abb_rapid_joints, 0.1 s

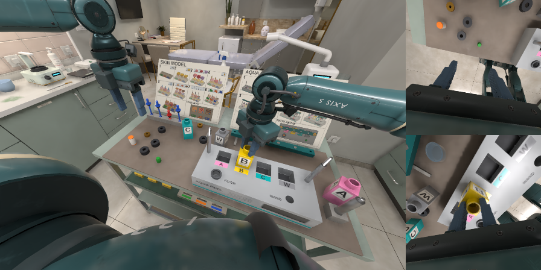R joints 96 16 -90 95 -84 91 -57, 425 -3 151, 0 0 -100, -69 -72 0, 26. L joints -8 121 21 115 121 -87 32, 354 348 263, 0 1 -100, -1 -100 -1, 64. Torso joints 405. Base. Camera 107 30 478, 68 26 -68, 36 -93 0
T_ROB_R: MoveAbsJ [96.2,15.7,-90.2,95.5,-84.0,91.1,-56.6], vmax, fine, tool0;
T_ROB_R: g_MoveTo 26.4;
T_ROB_L: MoveAbsJ [-8.3,120.6,20.9,115.5,121.5,-86.9,31.9], vmax, fine, tool0;
T_ROB_L: g_MoveTo 63.8;
Set_torso [404.9];
Set_base [0.0,0.0,0.0];

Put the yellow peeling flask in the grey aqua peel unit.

T_ROB_R: MoveAbsJ [95.7,15.7,-90.6,95.6,-84.6,90.6,-56.5], vmax, fine, tool0;
T_ROB_R: g_MoveTo 16.5;
